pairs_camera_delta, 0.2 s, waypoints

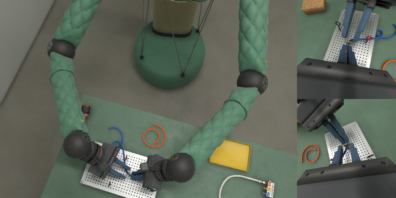R -86 258 934, 67 55 51, -45 84 -31, 22. L -48 276 941, -71 31 64, 17 -80 57, 5. Camera 1836, 1 -34 -94

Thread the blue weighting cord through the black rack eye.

R: position x=+9 y=-2 z=-14 rotation rx=+0.1 ry=+0.1 rz=+0.2 | L: position x=+18 y=+4 z=-3 rotation rx=+0.5 ry=-0.1 rz=+0.1 grip=-5
